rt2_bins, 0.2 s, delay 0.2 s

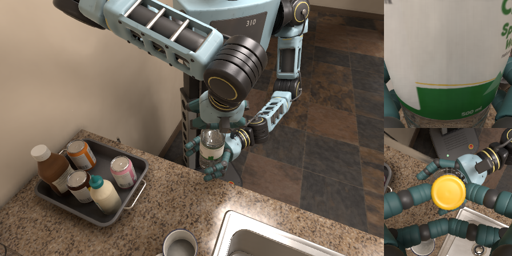R 390 -208 1236, -40 14 -91, 34 94 0, 23, tips 19 -19 109, 19 20 109, -19 5 102, -19 -5 102. L 387 -245 1087, 17 -99 0, -99 -17 0, 79, tips 19 48 131, 19 -48 131, -19 -48 131, -19 48 131. Camera 696 -393 1608, -62 25 -74, 38 93 0

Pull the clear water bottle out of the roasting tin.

0 128 128 128 128 128 128 236 128 128 128 128 128 128 128 128 128 128 128 128 128 128 128 128 128 128 74 128 128 128 128 128 128 128 128 128 128 128 128
